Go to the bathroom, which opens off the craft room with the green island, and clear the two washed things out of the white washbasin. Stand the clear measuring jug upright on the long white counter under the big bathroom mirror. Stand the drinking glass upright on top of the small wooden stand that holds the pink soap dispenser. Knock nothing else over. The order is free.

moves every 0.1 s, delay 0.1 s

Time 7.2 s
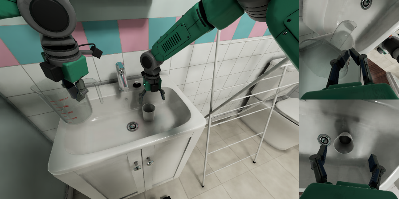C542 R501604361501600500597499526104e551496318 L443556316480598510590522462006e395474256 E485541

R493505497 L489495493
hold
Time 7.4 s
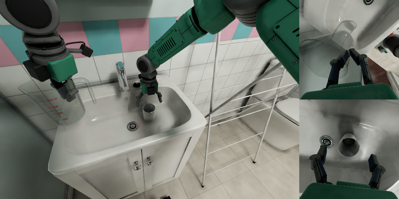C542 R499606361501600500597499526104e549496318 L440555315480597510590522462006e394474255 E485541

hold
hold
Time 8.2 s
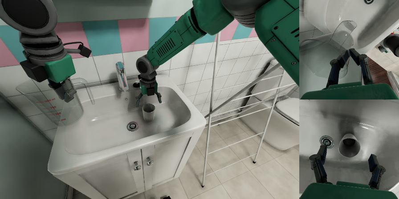C542 R499606361500600500597500526104e549497318 L440555315479597509590523462006e393474254 E485541

hold
R500504499
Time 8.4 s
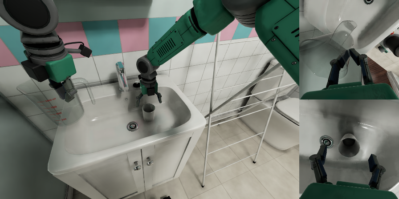C542 R499606361500600500597500526104e549497318 L440555315479597509589523462006e393474254 E485541

R500511498
R500519498
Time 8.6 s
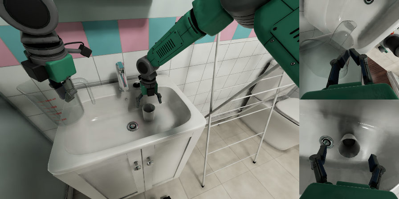C542 R499608360500600500597500526104e548498318 L440555315479597509590523462006e393474254 E485541

R500523498500501501500
R500525498e497521509
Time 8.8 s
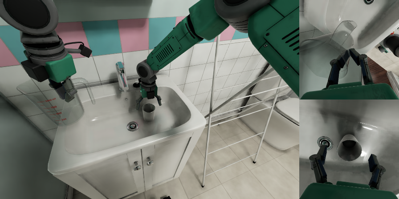C542 R499613360500600500597500525104e547501319 L440555315479597509590523462006e393474254 E485541

R501524499500500500500
R501520499
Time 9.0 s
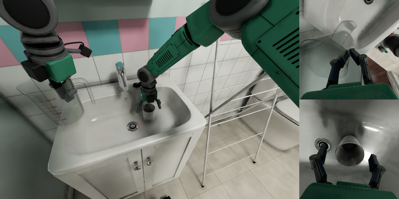C542 R499618360500600500597500525104e547503320 L440555315479597509590523462006e393474254 E485541

R500515499
R500507499
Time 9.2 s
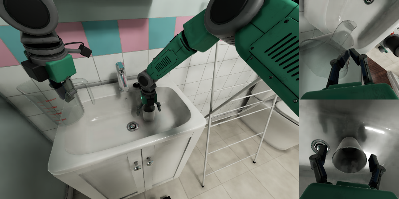C542 R499622360500600500597500525104e546507321 L440555315479597509590523462006e393474254 E485541

hold
hold
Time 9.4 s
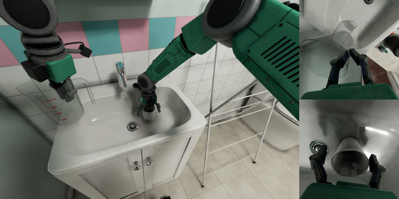C542 R499623360500600500597500525104e545508322 L440555315479597509590523462006e393474254 E485541

R501498499500500500460
R501498499500500500460
R501498499500500500460
hold
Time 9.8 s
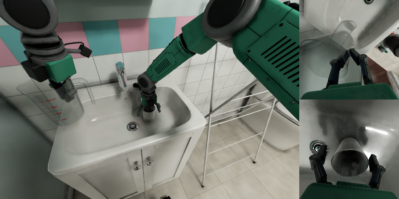C542 R499623360500600500597500525104e545508322 L440555315479597509590523462006e393474254 E485541

R501499499501500500460
R501499500501500501460
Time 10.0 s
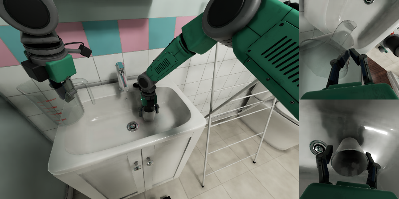C542 R499623360500600500597500525067e545508322 L440555315479597509590523462006e393474254 E485541

R500498499500500500490
R500498499500500500490
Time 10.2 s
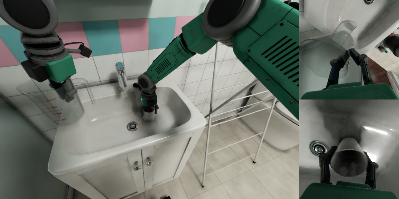C542 R499624360500600500597500525066e545508322 L440555315479597509590523462006e393474254 E485541

R500498499500500500490
hold
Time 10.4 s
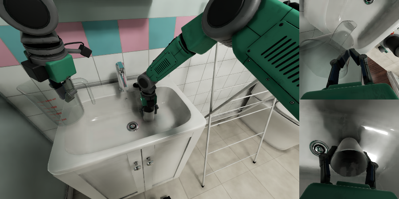C542 R499624360500600500597500525066e545508322 L440555315479597509590523462006e393474254 E485541

hold
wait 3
R501488499
